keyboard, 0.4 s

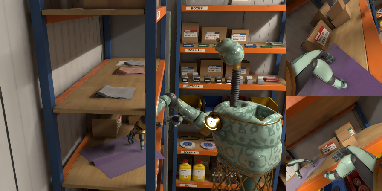R 144 631 1428, -61 14 -78, -79 -11 60, 44, tips 12 11 104, 18 68 105, 3 68 105. L -37 658 1239, -1 100 1, 61 1 -79, 70, tips 13 2 104, 18 -80 105, 3 -81 105. Camera 1856, 0 31 95, 100 1 0

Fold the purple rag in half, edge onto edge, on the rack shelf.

R> d1 L> d1 r13 x1 thumb -1 0 0 middle 0 1 0
